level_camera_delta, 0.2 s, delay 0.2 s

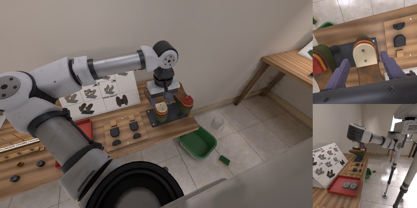R 23 409 348, 0 100 0, -94 0 -35, 64. Base. Camera 608, 0 76 64, 100 0 0

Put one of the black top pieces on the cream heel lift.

R441472496500500500500 B500500500
